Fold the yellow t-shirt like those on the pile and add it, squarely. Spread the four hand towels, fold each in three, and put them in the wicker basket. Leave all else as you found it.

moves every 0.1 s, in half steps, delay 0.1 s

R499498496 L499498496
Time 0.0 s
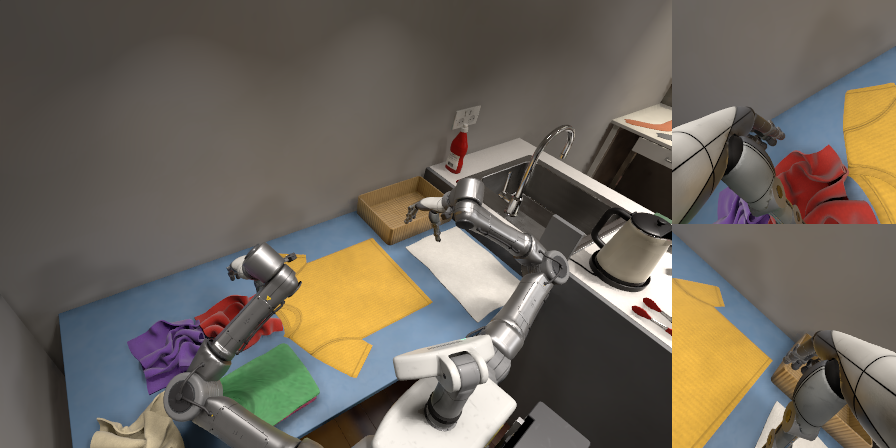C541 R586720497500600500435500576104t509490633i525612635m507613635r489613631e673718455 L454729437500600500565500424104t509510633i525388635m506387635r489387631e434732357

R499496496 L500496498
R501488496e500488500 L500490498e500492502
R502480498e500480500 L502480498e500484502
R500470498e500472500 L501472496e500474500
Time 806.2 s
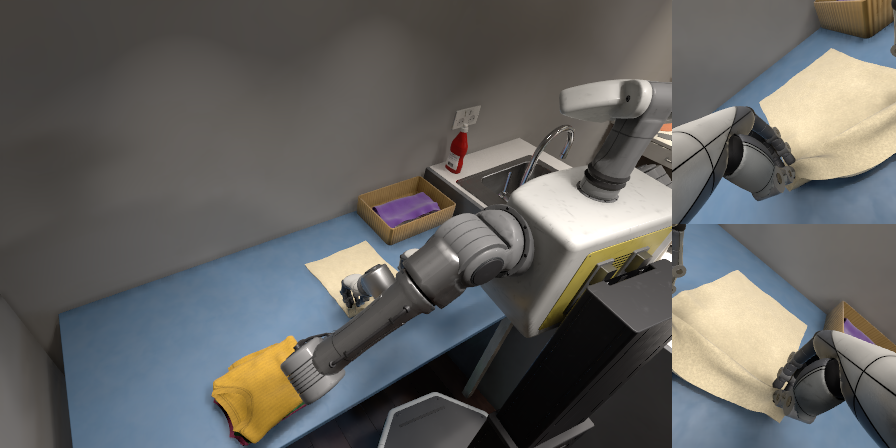C541 R577756475504600495446507584000t518547632i525562635m506561634r489557631e674701482 L532756448504600494554493416001t518454631i525437635m507437635r489441631e501690353

R482498529495498497500t501519492 L480496529493500497500t501482492
R482500529493500497500t501519492 L480498529493500497500t501482492
R483502531493500497500t501519491i498484494 L480502529493500497500t501482492
R482506529493500497500t502519491r500499500 L482506529495500497500t501482492
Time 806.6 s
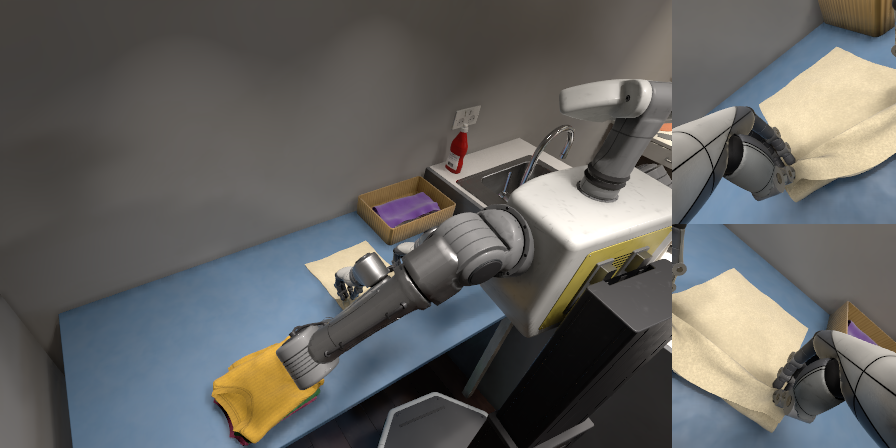C541 R573756482507599491446512584000t518547632i525563635m507560634r489557631e670698485 L528756454507599490554488417001t518454632i525437635m507437635r489441631e499689360

R484510527493500497500t502519491 L484512529493500497500t501482492
R484514527493500495500t502519491 L484514527493500497500t501482492r500501500e492496538
R488520524493500495500t502519491m500494497 L485518523493500495500t501482492e491496536
R491524520493500495500t502519491 L489522518491500495500t501482492
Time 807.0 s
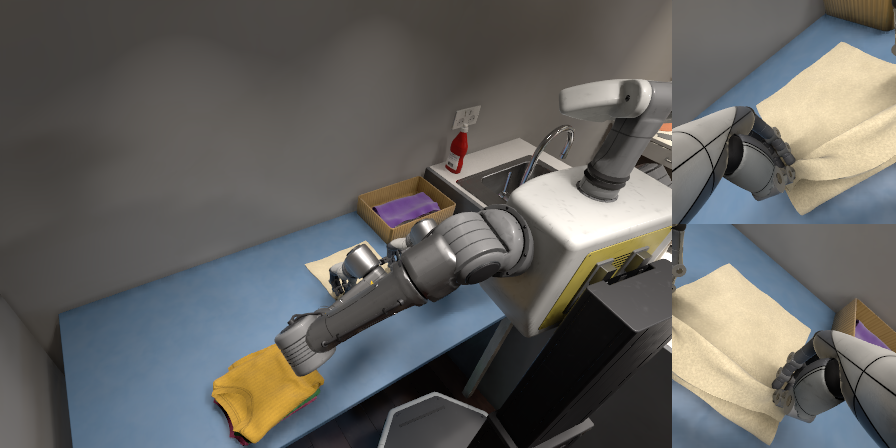C541 R569759488511598485447518583000t518547632i525562635m507560634r489556631e666696487 L524759460509598485553482417001t518454632i525437635m507437635r489441632e497688367

R494522513493500497500t502519491 L494522511493500497500t501482492
R497516507496500499500t502519491 L499516506495500497500t501482492
R502508502498500498500t502519491 L502508502t501482492
Rt502519491 L502500500t501481492
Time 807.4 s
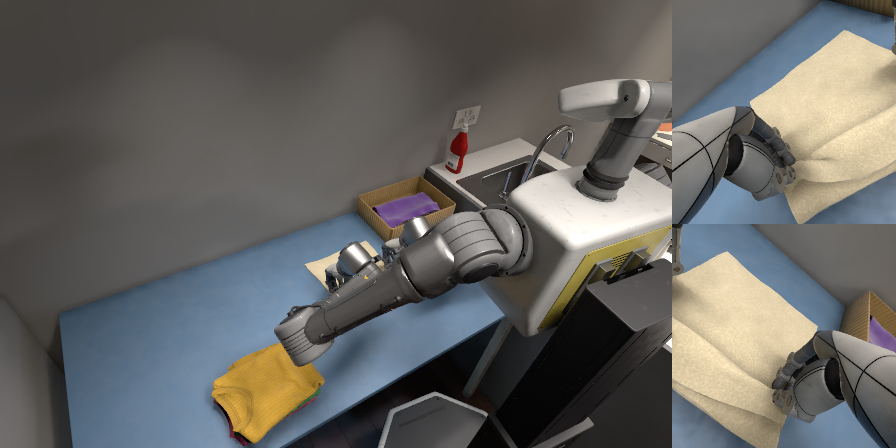C541 R567764491514597480447524582000t518547632i525561635m507560634r489556631e662695487 L522764463513597479553476419001t518454632i525437635m507437635r489442631e497689372

Rt502519491 Lt501481492
R502498498t502519491 Lt501481492
Rt502519491 Lt501481492i498514495m499508497
Rt502519491 Lt501481492
R502498500500500502500t501517493i497486495m499495498 Lt501481492
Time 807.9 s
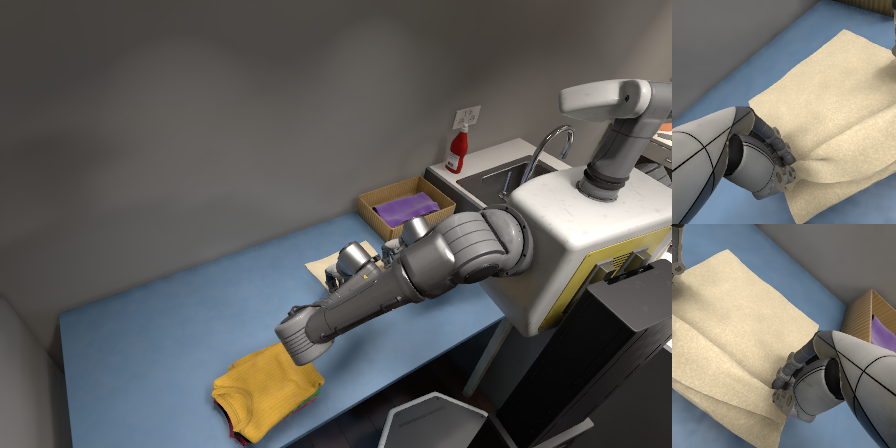C541 R567764491514597480447524582000t518547632i525561635m507560634r489556631e662695487 L522764463513597480553476419001t518454632i525437635m506437635r489442631e497689372

Rt501514495i497488496 L502498498500500502500t501482492r500501500
R504498499502500502500t501512495i498489496m499496498 L502498498503500504500t501483492
R504498497507500503500t500507497i499492497m500498499r500502500e502498502 L504498497505500503500t501488495i498510496m500506497r500499500
R504498497507500505500t499499500i499497499m501500500r500504500 L504498499507500503500t499500500i499504499m500502499r500495500
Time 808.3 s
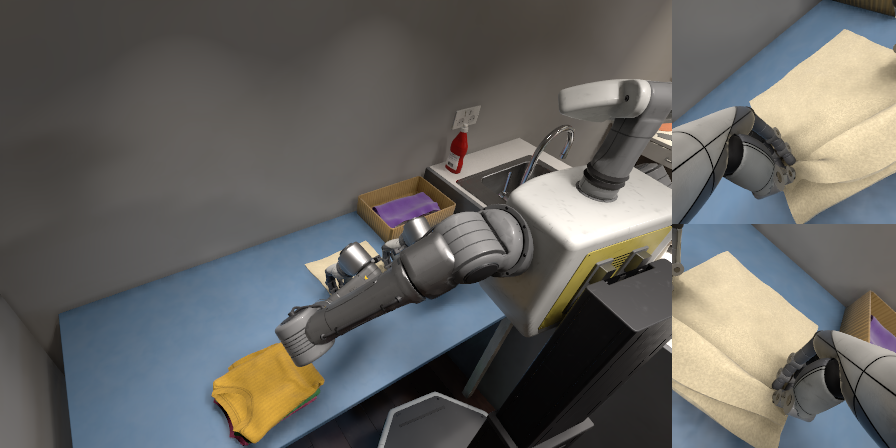C541 R567764491513597481447523582000t518546633i525562636m506560635r489556631e662695487 L522764463512597481553477418001t518454632i525437635m506437635r489443631e497689371

R504498497507500505500t498490502i499504500m500505501r500509500 L504498497509500505500t498510502i500497500m500496500r500490500
R504498497507500505500t499492502i499501500m500503501r500506500 L504498497509500505500t498509502i500499500m500499500r500494500
R502496498509500505500t498489502i500505500m500506501r500507500 L504496497507500505500t498512502i500495501m500495500r500494500
R503494495507500505500t499497500i500501500m500501500r500502500 L504494497507500505500t499504501i500498501m500499500r500499500
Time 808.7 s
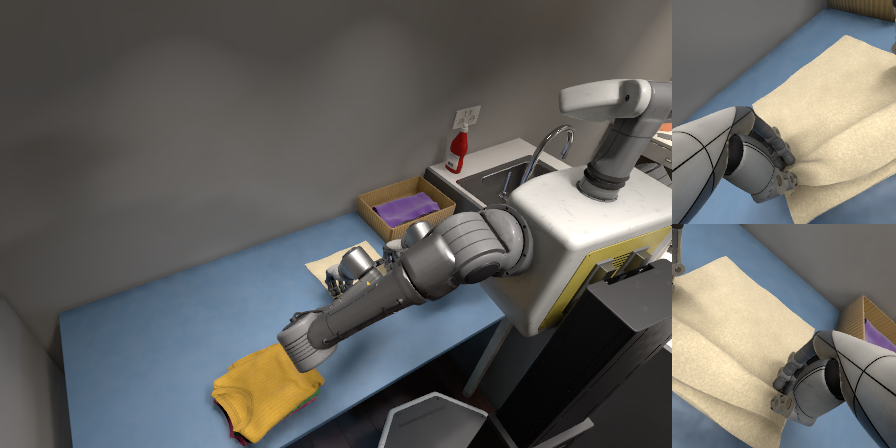C541 R567764491510599487447516583009t517538634i524563636m506564635r489564631e664696487 L522764463509599486554483417011t516462634i525436635m506435635r489435631e498690369

R503494495507500505500t499496500i500504500m500504500r500504500 L504494497507500505500t499505500i500496500m500496500r500496500
R506492497509500507500t499495500i500506500m500506500r500506500 L503490495509500505500t499505500i500494500m500494500r500494500
R505482495509500507500t499493500i500507500m500507500r500507500 L505480495509500507500r500494500
R505470493509500507500 L505470495511500508500i500496500
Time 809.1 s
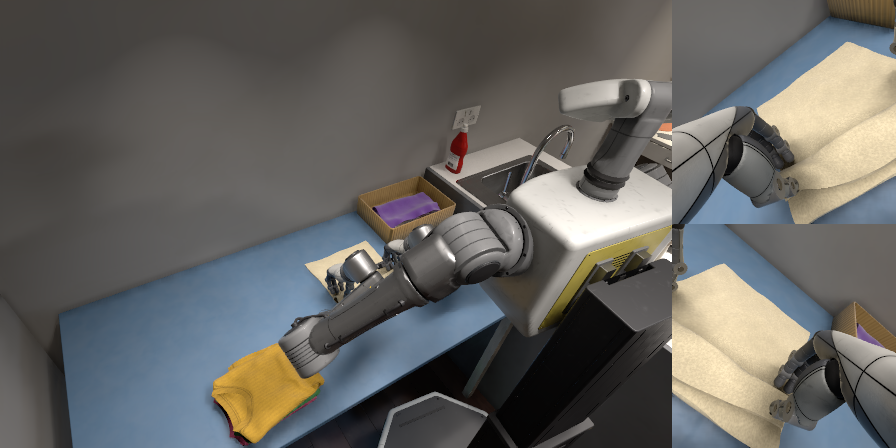C541 R567762490505600493446508584023t515531635i524570635m507571636r489571631e666697486 L522762463505600492554491416025t515470635i525429636m506428635r489428631e499691365

R505466493511500506500 L507466493511500508500
R507470493511500506500t500500499 L507470491511500506500m500501500
R509482491511500506500t500501500m500499500e511500502 L507480491509500507500m500501500e502498486
R511494490509500507500t500503500i500498500m500498500r500498500 L509492491509500507500t500497500i500502500m500502500r500502500e506502485
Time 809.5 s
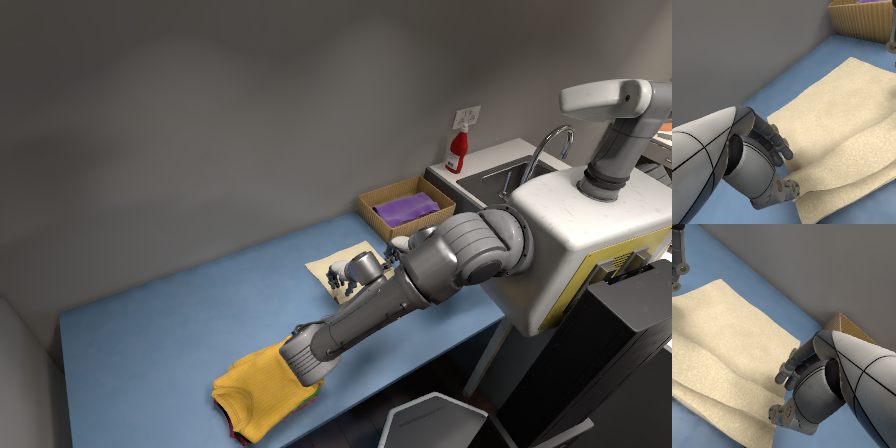C541 R568756490501600500446500584027t515529634i524572635m506573635r489573631e668698485 L523756462500600500555500416027t515471635i525428635m506428635r489427631e500691362

R510498488509500507500t500503500m500499500r500497500 L510500488509500507500t501496499i500501500m500501500r500503500e509506482
R510500484509500507500t501510498i500494499m500497499r500494500 L512502486509500507500t501490498i499504499m500502499r500506500
R511502482509500507500t500502500i500498500m500497500r500498500 L511502482509500507500t501497500i500503500m500503500r500502500
R511502482509500507500t500503500i500495500m500495500r500496500 L511500482511500506500t500497500i500505500m500505500r500504500
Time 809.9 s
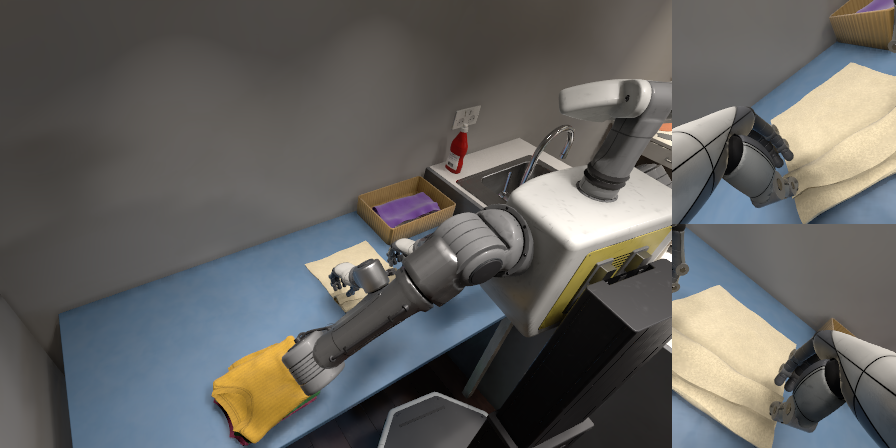C541 R570756487496600508446491584016t516536633i525568635m506569635r489568631e672700484 L525756459494600507554509416017t516464634i524431635m506430635r489432631e503692356

R513504482509500505500t500500501m500496500r500495500 L513504480509500505500t500499501r500505500
R515504481509500505500t500502501i500495500m500495500 L515504481509500505500t501497500i500505500m500505500
R514504484507500505500t500503500i500495500m500495500r500494500 L514504484507500505500t501496500i500505500m500505500r500506500
R510504486505500503500t501504500i500495500m500495500r500495500 L512504486505500503500t501496500i500505500m500505500r500506500
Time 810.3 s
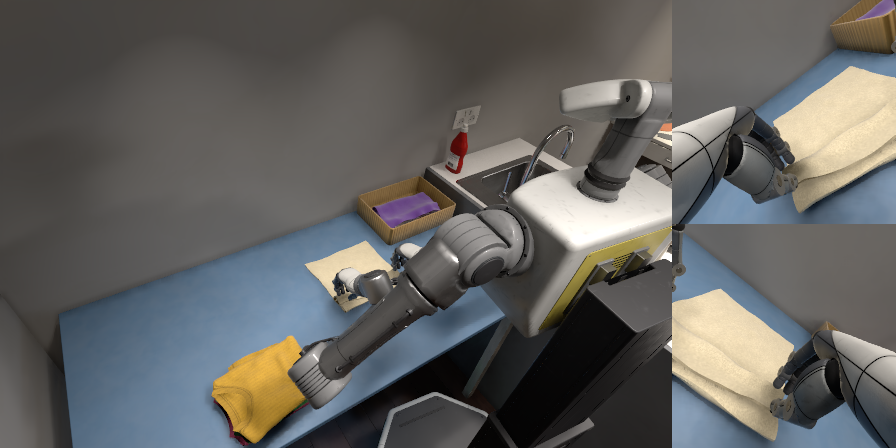C541 R572757484492599514446484583012t516536634i525564635m506565635r489564631e674701481 L527757456491599513554515417011t516463634i525435635m506435635r489436632e505693352

Rt501505500i500495500m500495500r500494500 Lt501496500i500505500m500505500r500506500
R504500497i500495500m500495500r500494500 Lt501496500i500505500m500505500r500506500
Rt501504500i500495500m500495500 Lt501496500i500505500m500505500
Rt501505500i500496500m500496500 Lt501496500i500505500m500505500
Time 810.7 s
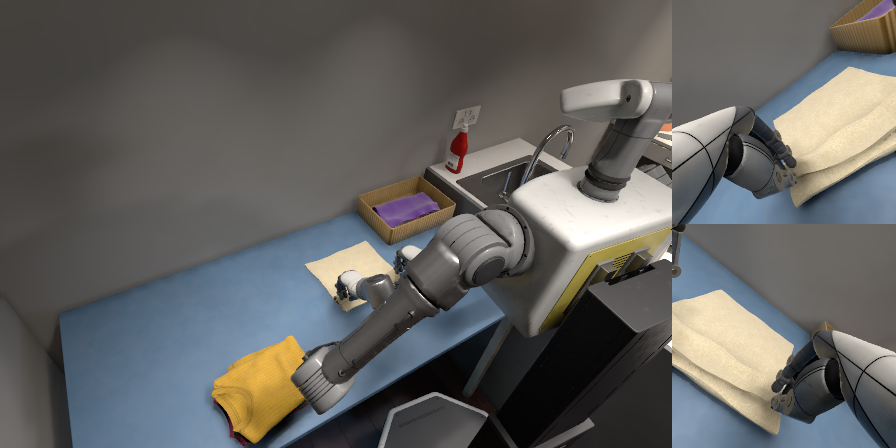C541 R572757483491598515447483583001t517541634i525558636m506558635r489557632e675702480 L528757455490599514554517417000t517458634i525441636m506442635r489444632e507694350

Rm500497500 Lt500499499i500502499m500501499
R503504495t500506498i499495498m500498499 L506502497t501491497i499506498m500503499
R505510493t502515494i498491496m500495498 L508510497502500500500t502482493i497511495m500505497
R505520493500498502500t502522490i497487494m499493496 L508520497t503474489i496515494m500508497
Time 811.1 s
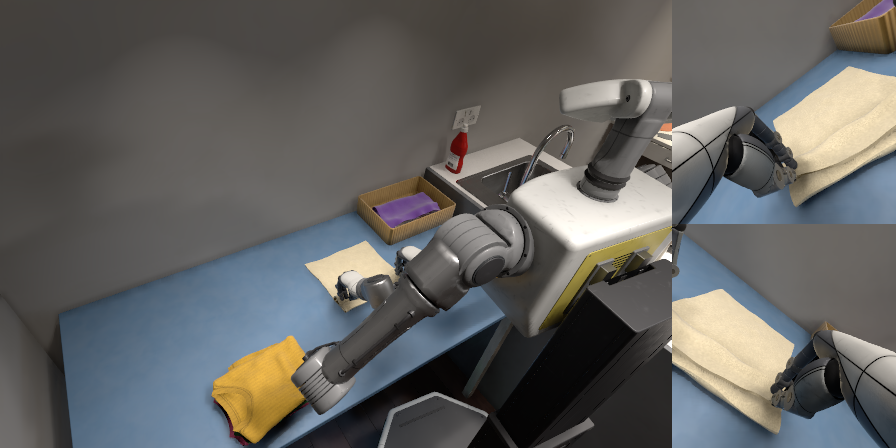C541 R573759482491599515446483583000t518545634i525555635m507554635r489555632e675703479 L528758455491599514554517417000t518454633i525444635m506446635r489445632e508695350

R505526493t503526488i497485493m499493496e502502498 L508526497t503476489
R503528495t503525489 L506526499t502477489i497516493
R502526498t502524489 L504526499t502477489e507506507
R502522498t502522490i493487494 L502522500t502477489m499505497e503504506
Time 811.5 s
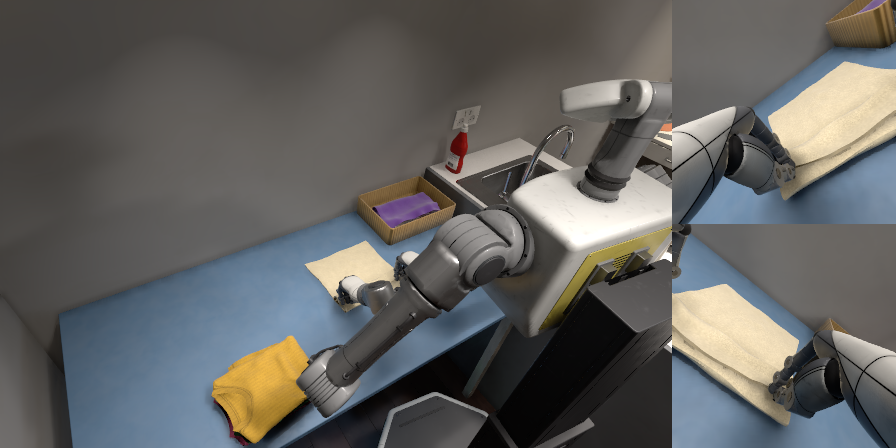C541 R573764481491598515446482582000t519550632i529554635m506551633r489555632e675704479 L529764455491598515554517418000t518452633i521443636m507447634r489445632e510696349

R504516497t502520490 L502516500t502477489e503504504
Rt502519491i493484494m500496499r500496500 Lt502477489r500504500
R502500500t502519490i496480492 Lt502477489
Rt502519490 Lt502477489
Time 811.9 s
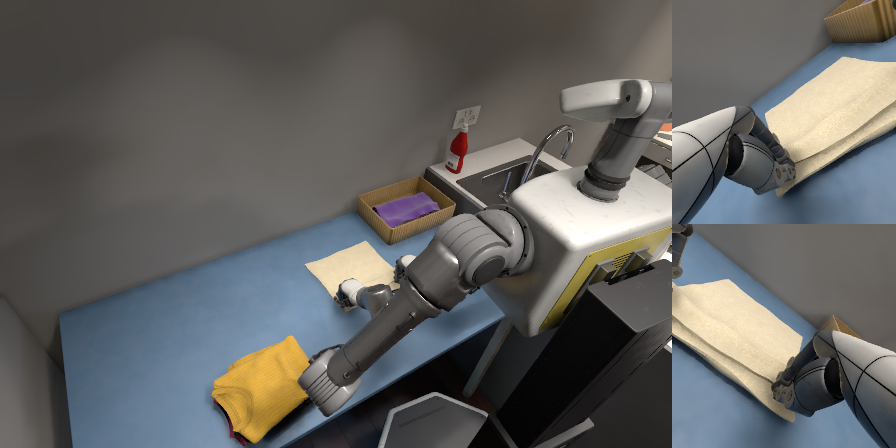C541 R573767481491598515446482582000t519551632i525558637m506550633r489554632e675704477 L529767455491598515554517418000t518452633i521443636m506448634r489447632e510697350

Rt502520490m500496498 Lt502477489
Rt502519491i491486494 Lt502477489
R502500500t502519491 L502500498t502477489
R502502500t502519491i493483493 L502502500t502477489
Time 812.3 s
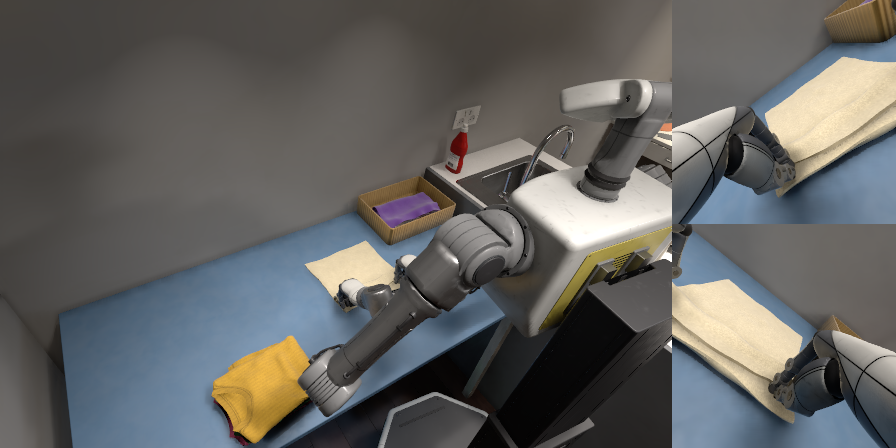C541 R573767481491598515446482582000t519551632i525558637m506549633r489551632e675704477 L529767455491598515554517418000t518452633i521443636m506448634r489449632e510697350

R502502500t502521490i500478491 L502502500t502477489
R502502500t502522489 L502502500t502477489
R502502500t502522489 Lt502477489
Rt502521490 Lt502477489
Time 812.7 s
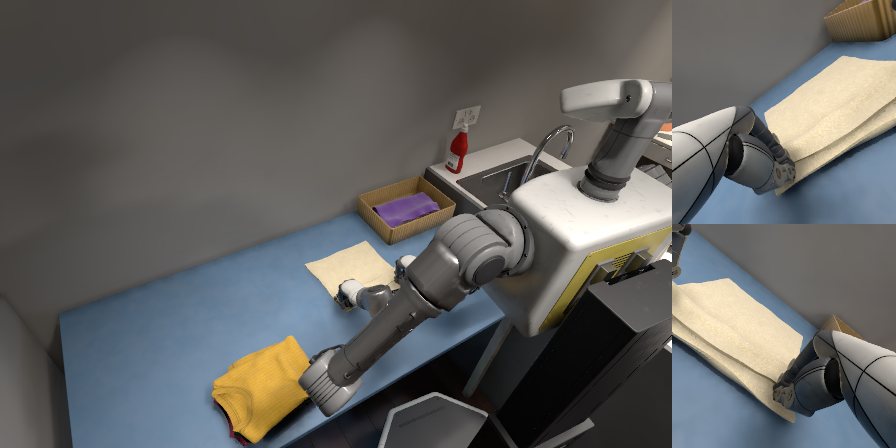C541 R573768482491598515446482582000t519550633i522559637m506548632r489551632e675704477 L529768455491598515554517418000t518452633i521443636m506448634r489449632e511697350

R502496500502500502500t501516493i500482493m500501500r500502500 L500496500502500502500t502482492i501514494m500502498r500498500
R500494502505500503500t500506498i500488496m501504502r500503500 L500494502505500503500t500493497i502508497m500499500r500496500
R499494504500500502500t499493501i501502499m501510502r500508500 L499494504502500502500t499505501i502499499m500493501r500491500
R499496504493500497500t499494502i499499499m501506502r500504500 L499496506496500499500i501499499m500496501r500494500
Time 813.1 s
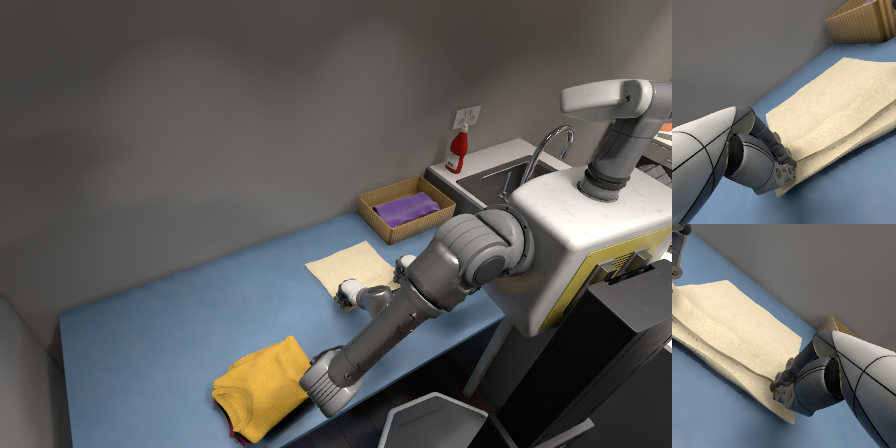C541 R572767482489598516446481582000t519550633i525559637m506551633r489555631e675704477 L528767455490598516554519418000t518453633i524443636m506445634r489445631e511697350

R497496507491500495500t498491502i501504500m500509502r500505500 L497496507493500497500t499507501i501496500m500494501r500493500
R497496507493500495500t499493502i500498499m500506502r500502500 L497498507493500495500t499503501i501498500m500498501r500498500
R497498505495500497500t498491502i499502499m500508502r500505500 L497496507493500495500t499505500i500495500m500495500r500495500
R499498504495500497500t500498500i499498499m500501500r500501500 L499496506t500501500i500499500m500498500r500499500
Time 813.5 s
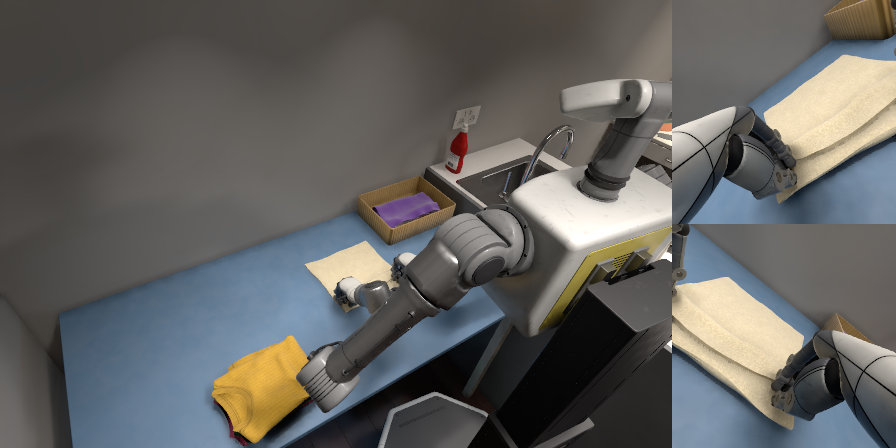C541 R572767483493599511446486583000t517543634i525560636m506559635r489559631e674704478 L528767457493599512554514417003t517459634i525440635m506440635r489439631e510697352

R499498506495500497500t499496500i500503500m500503500r500503500 L499496504496500499500t499504500i500496500m500496500r500496500
R499498506496500499500t500499500i501500500m501500500r499500500 L499498504496500499500t500501500i500499500m500499500r500499500
R499498504498500498500t499496500i500504500m500504500r500504500 L497498507498500498500t499505500i500495500m500496500r500496500
R499498506498500498500t500499500i500501500m500501500r500501500 L497498507498500498500t500501500i500499500m500499500r500499500
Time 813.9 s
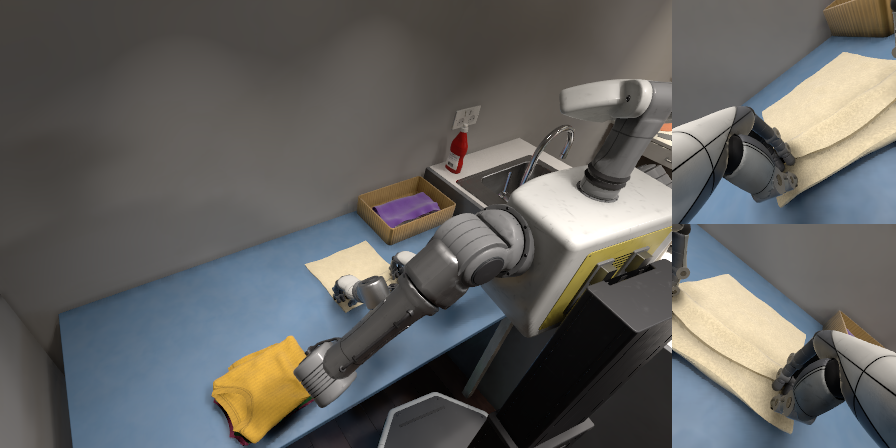C541 R571767484494600508445490583005t517540635i525561636m507561635r488562631e673703479 L527767458494599509554511417009t516462634i525437635m506437635r489436631e508696354

R497498507t499496500i500504500m500504500r500504500 L497498507498500498500t499504500i500496500m500496500r500496500
R497498507498500498500t500499500i500501500m500501500r500501500 L499498504498500498500t500501500i500499500m500499500r500499500
R499498504t499497500i500504500m500504500r500504500 L499498504t499504500i500496500m500495500r500496500
R499498504498500500500t500500499i500501500m500501500r500501500 L499498504498500500500t500501500i500499500m500499500r500499500
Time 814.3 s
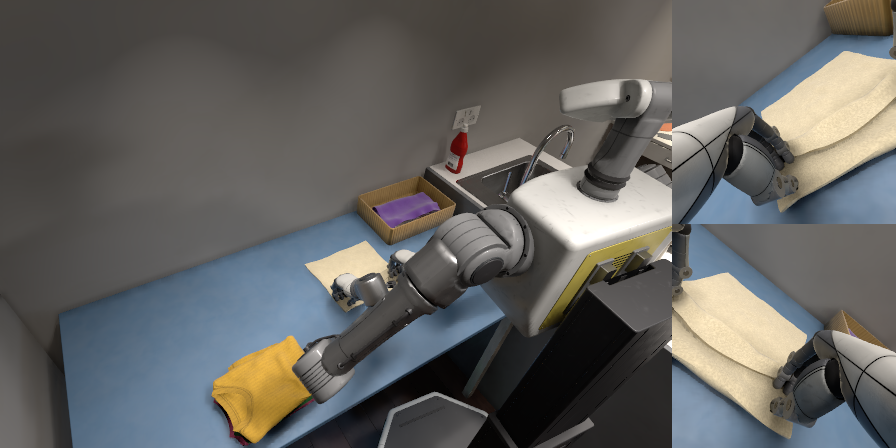C541 R570767486496600507445492583011t516537635i525564636m507564635r488565631e672702480 L526767459496600507555509417016t516465634i525434635m506434635r489433631e507696356

R499498504498500500500t499497500i500504500m500504500r500503500 L499498504t499504500i500496500m500496500r500496500
R499498506t500499500i500501500m500501500r500501500 L499496506498500498500t500501500i500499500m500499500r500499500
R499498506500500498500t499496500i500504500m500504500r500504500 L497496507t499504500i500496500m500496500r500496500
R499498506t500499500i500501500m500501500r500501500 L497498507t500501500i500499500m500499500r500499500
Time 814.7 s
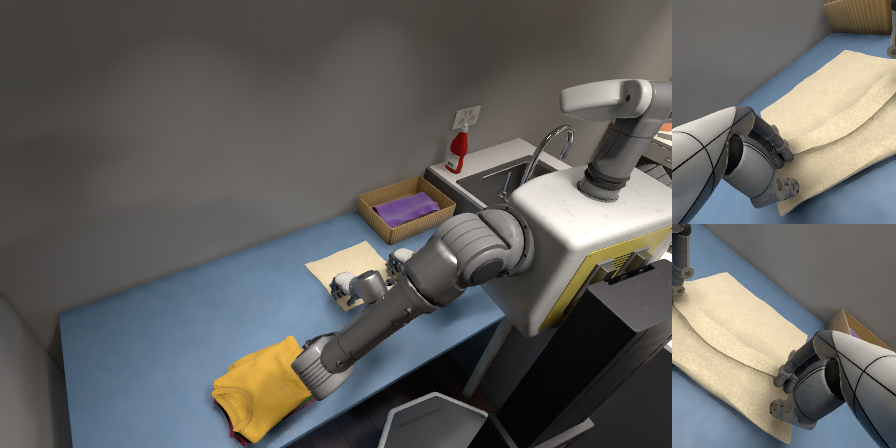C541 R569767487496600506445493583016t516534634i525567636m507567635r489568631e671702481 L525767460496600506555507416022t515468634i525431635m506430635r489430632e506696357

R499498504498500500500t499496500i500504500m500504500r500504500 L499498504t499504500i500496500m500496500r500496500
R499498504498500500500t500499500i500501500m500501500r500501500 L499498504498500500500t500501500i500499500m500499500r500499500
R499498504t499496500i500504500m500504500r500504500 L499498504t499504499i500496500m500496500r500496500
R497498505t500499500i500501500m500501500r500501500 L499498504t500501500i500499500m500499500r500499500
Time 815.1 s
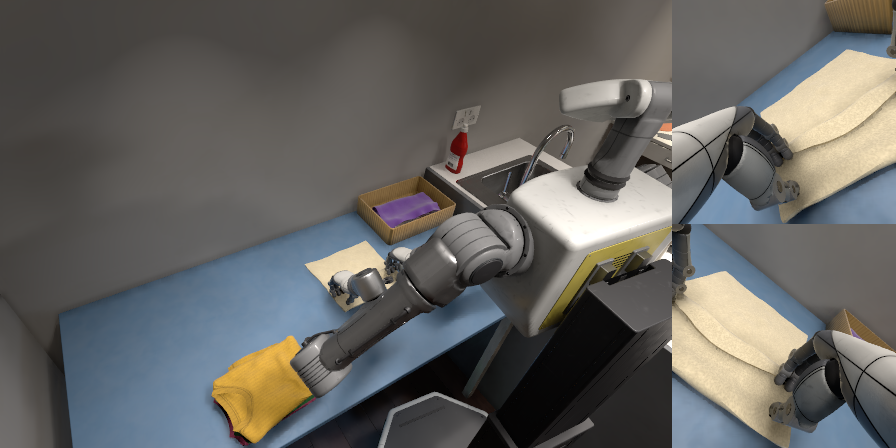C541 R569767488497600505445495583023t515531634i525570636m507570635r488571631e670701481 L524767462497600505555506416028t515471634i525428635m506427635r488427632e506696359

R497498505500500500500t499496500i500504500m500503500r500504500 L499498504t499504500i500496500m500496500r500496500
R499498504t500499500i500501500m500501500r500501500 L499498504t500501500i500498500m500499500r500499500
R499498504t499496500i500504500m500504500r500504500 L499498506500500498500t499504500i500495500m500495500r500496500
R499498506498500500500t500499500i499500500m500501500r501500500 L499498506t500501500i500499500m500499500r500499500
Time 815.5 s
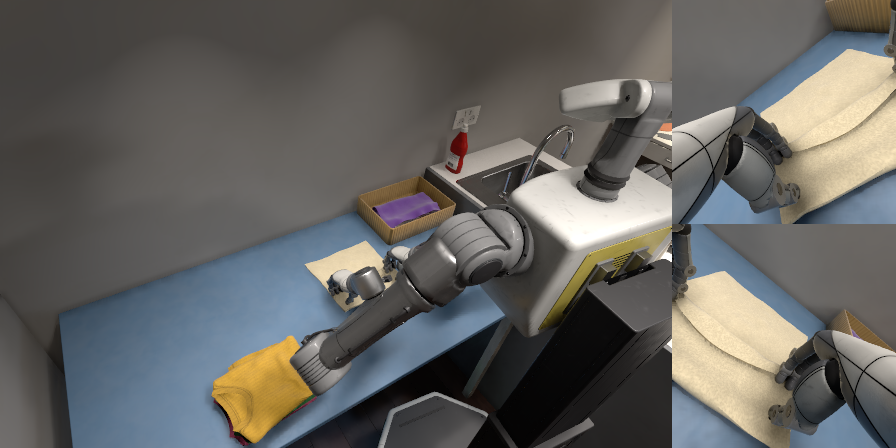C541 R568767489497600504445495583028t515528634i525573636m507573635r488574632e669701481 L524767463497600505555506416034t514474634i525424635m506424635r488424632e506696360

R499498506t499497500i500503500m500503500r500503500 L497498505t499504500i500496500m500496500r500496500
R499500506t500499500i500501500m499500500r500500499 L497498505t500501500i500499500m500499500r500499500
R499498504t499496500i500504500m500504500r500504500 L499498504498500500500t499504500i500496500m500496500r500496500
R499498504t500499500i500501500m500501500r500501500 L499498504t500501500i500499500m500499500r500499500
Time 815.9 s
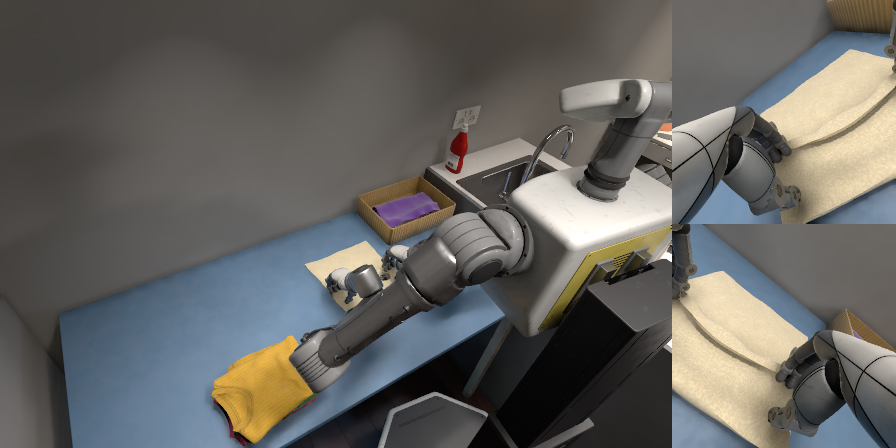C541 R567767491497600503445496583033t514526634i525576636m506575635r489576631e669700482 L523767464498600504555505416040t514477634i525421635m506421635r488420632e505695361

R499498504500500498500t500497500i500503500m500504500r500504500 L499498504t499504500i500496500m500496500r500496500
R499498504t500500499i500500499m500501500r500501500 L499498504t500501500i500499500m500499500r500499500
R497498505t499497500i500504500m500504500r500504500 L499498506t499504500i500496500m500496500r500496500
R499498504t499494500i500506500m500506500r500506500 L499498506t499506500i500494500m500494500r500494500
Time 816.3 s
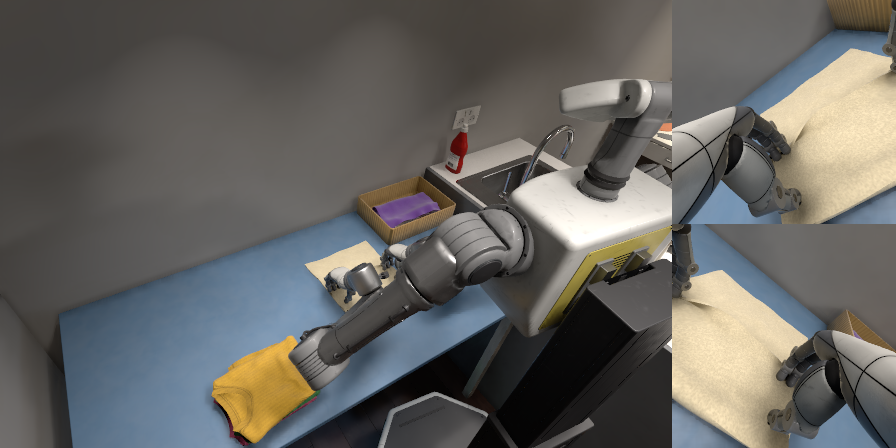C541 R566767492498600503445496583038t514524634i525578635m506579635r489579631e668700482 L522767465498600504555504416046t514480634i525418635m506418635r488417632e505695362

R501498504t498490500i500510500m500509500r500509500 Lt499509500i500491500m500491500r500491500
Rt498489500i500511500m500510500r500510500 Lt498511499i500488500m500489500r500489500
R502498500t498489500i500511500m500511500r500511500 Lt498511500i500485500m500486500r500489500
Rt498489500i500511500m500511500r500511500 Lt498512500i500487500m500484500r500489500
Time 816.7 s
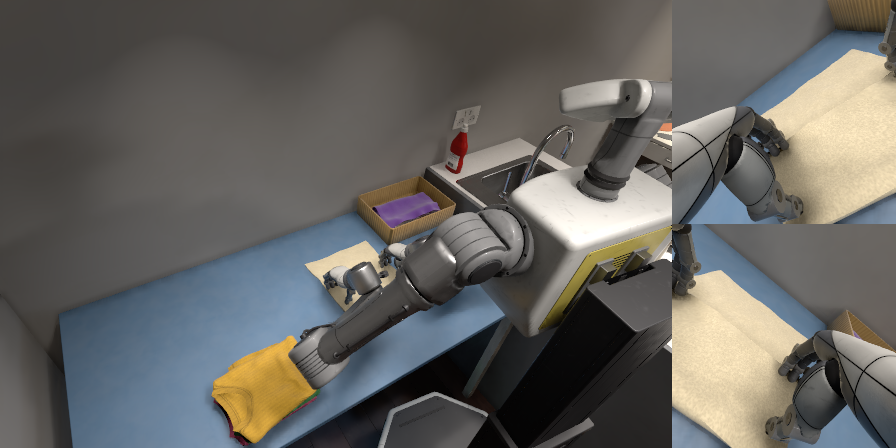C541 R566767493498600503445496583060t512513634i525589635m506589635r489589631e667700482 L522767466498600504555504416067t512490634i525407635m506407635r488407632e505696363

Rt498489500i500511500m500511500r500511500 Lt498511500i500490500m500487500r500489500
Rt498489500i500511500m500511500r500511500 Lt498511500i500492500m500491500r500489499
Rt498489499i500511500m500511500r500511500 Lt498510499i500495501m500493500r500490499
Rt499497500i500501500m500501500r500501500 L502496500t500502500i500499500m500501500r500498500
